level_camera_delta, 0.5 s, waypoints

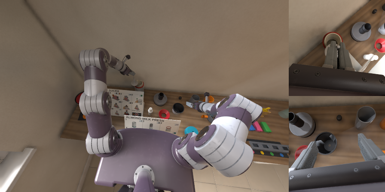R 406 698 380, -5 77 64, 100 0 7, 94. L -97 588 611, 52 79 33, 54 0 -84, 8. Base. Camera 952, 0 84 54, 100 0 0

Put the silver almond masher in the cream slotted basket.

R500500500500500500500 L509508497501503500492
